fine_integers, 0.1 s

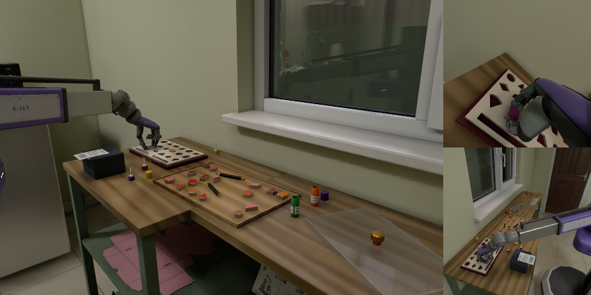R 603 564 36, 2 -2 -100, 97 26 2, 25, tips 15 26 122, 24 66 123, 6 66 123, -9 30 75, -18 32 67. Base. Camera 307 -787 429, 40 87 -29, 90 -43 -3
60332,56391,3564,18940,24696,3,2527,1518,2565,12214,2393,6591,12273,635,6592,12317,-880,3016,7546,-1775,3198,6720,0,0,0

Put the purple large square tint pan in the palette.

60286,56377,3553,18940,24685,10,2572,1518,2465,12214,2393,6691,12273,635,6692,12317,-893,3002,7458,-1701,3217,6742,4,0,0
